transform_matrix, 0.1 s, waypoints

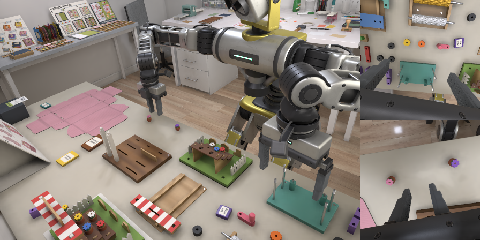R 310 -277 81, 0 1 -100, -20 98 1, 34. L 380 344 197, 0 0 -100, 0 -100 0, 110. Base. Camera 770 544 617, -48 -69 -54, -77 63 -12
right matrix: -0.980 -0.199 -0.003 0.310 -0.199 0.980 0.007 -0.277 0.002 0.007 -1.000 0.081; gripper: 0.034
left matrix: 1.000 0.000 0.000 0.380 0.000 -1.000 -0.001 0.344 0.000 0.001 -1.000 0.197; gripper: 0.110
base: 0.000 0.000 0.000

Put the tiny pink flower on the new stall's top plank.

right matrix: -0.979 -0.202 -0.002 0.310 -0.202 0.979 0.002 -0.327 0.002 0.002 -1.000 0.071
left matrix: 1.000 0.000 -0.001 0.380 0.000 -1.000 0.000 0.344 -0.001 0.000 -1.000 0.198
